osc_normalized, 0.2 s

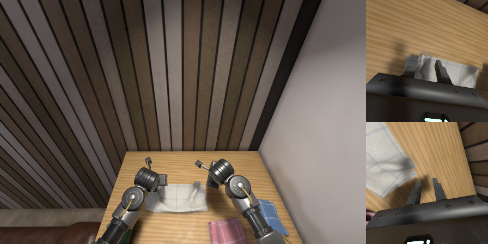R 592 -134 906, 46 5 -89, 86 -28 43, 30. L 580 119 891, 50 -7 -86, 1 -100 8, 43. Base. Head 0 38. Camera 136 0 1609, 79 0 -62, 0 -100 0

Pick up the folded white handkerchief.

[0.000, -0.004, -0.001, 0.000, 0.000, 0.000, 0.46, 0.000, 0.000, 0.000, 0.000, 0.000, 0.000, 0.23, 0.000, 0.000, 0.000, 0.000, 0.000]
